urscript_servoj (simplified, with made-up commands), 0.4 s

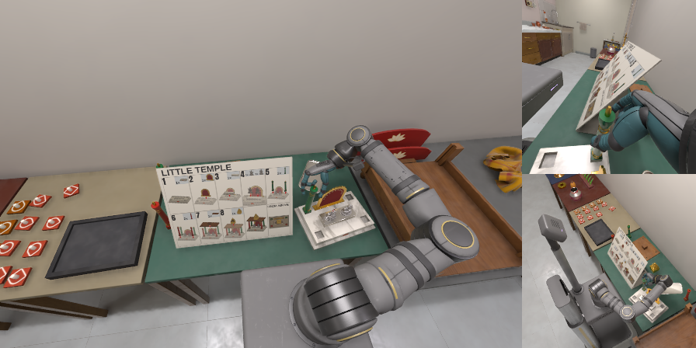R joints 80 88 94 97 -39 93 -42, 369 -58 149, -51 18 -84, 30 95 2, 25, tips 13 13 105, 13 65 106, 6 36 62. Torso joints 505. Base. Camera 15 149 711, 62 -7 -78, -12 -99 0
servoj([1.4023, 1.5348, 1.6340, 1.6898, -0.6768, 1.6269, -0.7322])
rq_move(174)
set_thumb([0.013, 0.013, 0.105])
set_index([0.013, 0.065, 0.106])
set_middle([0.006, 0.036, 0.062])
set_torso([0.505])
set_base([0.000, 0.000, 0.0000])

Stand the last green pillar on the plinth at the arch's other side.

servoj([1.4004, 1.5141, 1.6653, 1.6836, -0.6515, 1.6467, -0.7113])
rq_move(175)
set_thumb([0.013, 0.012, 0.105])
set_base([0.000, 0.000, -0.0003])
